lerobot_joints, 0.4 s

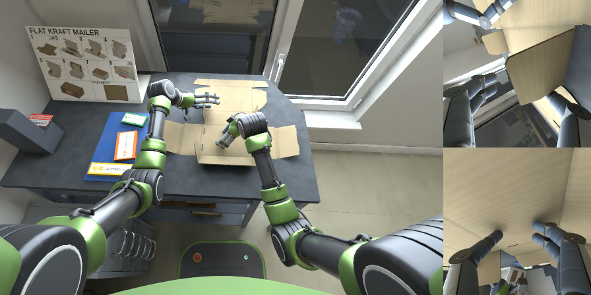R joints -18 7 104 -2 -66 -132, 565 -4 843, 9 50 -86, -95 31 8, 48, tips 0 -33 145, 12 33 146, -12 32 147. L joints -1 28 71 24 -74 -92, 712 42 885, 23 -90 -38, 35 44 -83, 68, tips 0 44 146, 12 -41 146, -12 -41 146. Torso joints 580. Base. Head 0 60. Camera 97 0 1569, 50 0 -87, 0 -100 0
{"right_j1.pos": -17.7, "right_j2.pos": 7.2, "right_j3.pos": 103.6, "right_j4.pos": -1.9, "right_j5.pos": -66.4, "right_j6.pos": -132.0, "right_grip.pos": 38, "right_thumb_x.pos": 0.0, "right_thumb_y.pos": -32.6, "right_thumb_z.pos": 145.4, "right_index_x.pos": 11.5, "right_index_y.pos": 32.6, "right_index_z.pos": 146.5, "right_middle_x.pos": -11.5, "right_middle_y.pos": 32.4, "right_middle_z.pos": 146.6, "left_j1.pos": -1.0, "left_j2.pos": 28.3, "left_j3.pos": 71.0, "left_j4.pos": 24.3, "left_j5.pos": -74.3, "left_j6.pos": -92.2, "left_grip.pos": 54, "left_thumb_x.pos": 0.0, "left_thumb_y.pos": 43.6, "left_thumb_z.pos": 145.5, "left_index_x.pos": 11.5, "left_index_y.pos": -41.4, "left_index_z.pos": 146.4, "left_middle_x.pos": -11.5, "left_middle_y.pos": -41.5, "left_middle_z.pos": 146.4, "t1.pos": 580.3, "forward.pos": 0.0, "left.pos": 0.0, "turn_left.pos": 0.0, "pan.pos": 0.0, "tilt.pos": 60.0}

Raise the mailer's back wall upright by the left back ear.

{"right_j1.pos": -17.6, "right_j2.pos": 7.3, "right_j3.pos": 101.7, "right_j4.pos": -1.6, "right_j5.pos": -66.0, "right_j6.pos": -132.2, "right_grip.pos": 53, "right_thumb_x.pos": 0.0, "right_thumb_y.pos": -49.1, "right_thumb_z.pos": 146.3, "right_index_x.pos": 11.5, "right_index_y.pos": 38.7, "right_index_z.pos": 147.5, "right_middle_x.pos": -11.5, "right_middle_y.pos": 33.5, "right_middle_z.pos": 146.5, "left_j1.pos": -0.9, "left_j2.pos": 21.4, "left_j3.pos": 85.5, "left_j4.pos": 24.5, "left_j5.pos": -76.7, "left_j6.pos": -94.0, "left_grip.pos": 53, "left_thumb_x.pos": 0.0, "left_thumb_y.pos": 42.1, "left_thumb_z.pos": 145.5, "left_index_x.pos": 11.5, "left_index_y.pos": -41.8, "left_index_z.pos": 146.5, "left_middle_x.pos": -11.5, "left_middle_y.pos": -41.8, "left_middle_z.pos": 146.5, "t1.pos": 579.3, "forward.pos": -0.2, "left.pos": 0.1, "turn_left.pos": 0.0, "pan.pos": -0.1, "tilt.pos": 60.0}
